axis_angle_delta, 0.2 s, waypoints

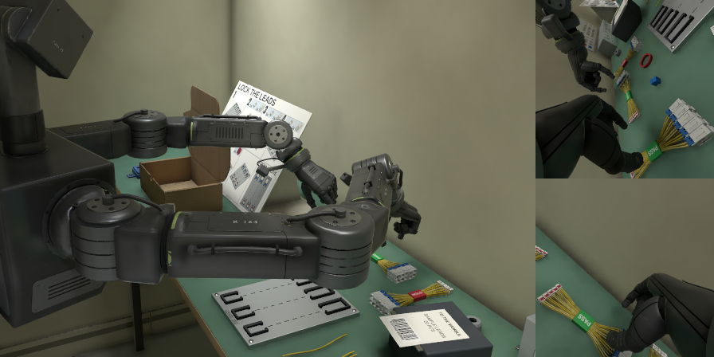R 666 -291 69, 5 10 -99, 98 -19 4, 24, tips 12 14 105, 13 65 105, 5 37 62, -9 34 56, -18 33 50. L 660 -106 71, 36 -3 -93, 0 100 -3, 24, tips 13 -14 104, 12 -65 105, 5 -37 63, -8 -34 56, -18 -33 50. Base. Camera -248 -830 593, 66 66 -36, 71 -70 3

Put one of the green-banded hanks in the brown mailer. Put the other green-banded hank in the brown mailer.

right position: 0.0 0.0 0.0; gripper: 2.4; thumb: 0.0 0.0 0.0; index: 0.0 0.0 0.0; middle: 0.0 0.0 0.0; ring: 0.0 0.0 0.0; little: 0.0 0.0 0.0
left position: 0.0 0.0 0.1; gripper: 2.4; thumb: 0.0 0.1 0.0; index: 0.0 0.0 0.0; middle: -0.1 0.0 0.0; ring: 0.0 0.0 0.0; little: 0.0 0.1 0.0
base: 0.0 0.0 0.0
